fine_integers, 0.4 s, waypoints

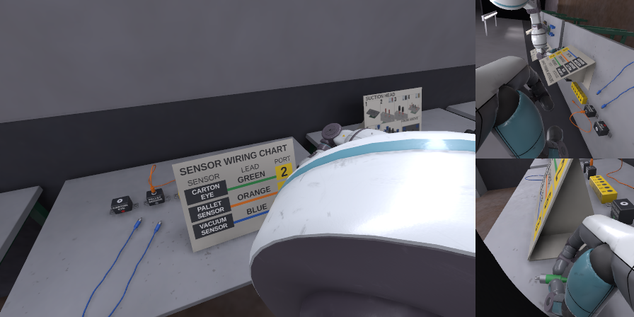R 127 -688 44, -33 52 -79, 85 53 0, 0, tips 24 42 133, 27 71 135, 9 55 84. L 665 148 371, 42 -64 -64, 80 60 -6, 15, tips 24 -33 133, 26 -83 135, 9 -54 93. Base. Head -61 39. Camera 132 -75 647, 38 -68 -63, -87 -48 0
12722,-68848,4389,-12259,-22090,-4193,0,2410,4234,13321,2705,7070,13543,881,5466,8367,66528,14786,37139,10173,20997,-5537,1505,2398,-3335,13300,2556,-8321,13510,871,-5439,9263,0,0,0,-10648,6840

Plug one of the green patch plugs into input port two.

12785,-69067,4967,-12268,-22219,-4103,0,2509,4534,13220,2755,6730,13380,882,5470,8390,66523,14818,37139,10172,20999,-5537,1523,2422,-3268,13311,2564,-8268,13533,873,-5448,9258,4,-8,2,-10644,6837
